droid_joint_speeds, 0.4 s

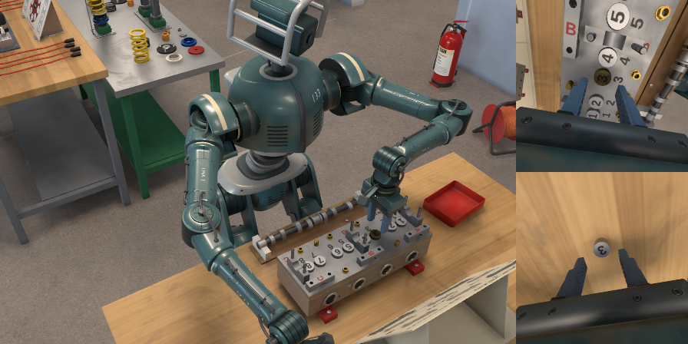R joints 82 33 -93 45 91 -80 -78, 613 -336 72, 0 1 -100, 100 0 0, 50. L joints 85 33 -86 113 87 -94 -10, 391 90 159, 0 0 -100, -100 0 0, 44. Torso joints 418. Base. Camera 1087 -665 1162, -67 38 -64, 50 86 -2

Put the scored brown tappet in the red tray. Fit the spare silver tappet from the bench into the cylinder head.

[-0.03, -0.02, 0.00, -0.04, 0.00, 0.02, -0.02, 0.55, -0.03, 0.00, -0.02, -0.01, -0.03, 0.02, -0.01, 0.60, 0.000, 0.001, 0.000, 0.000]
